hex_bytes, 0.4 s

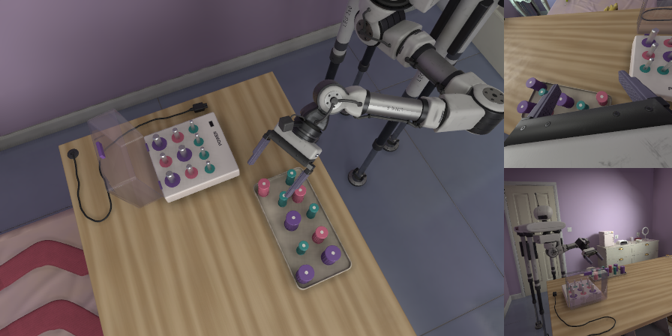R 42 806 331, -56 59 -58, -72 1 70, 108. Base. Camera 959, 0 92 40, 100 0 0

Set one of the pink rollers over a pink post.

7218978BA7ED7E9801952800800800
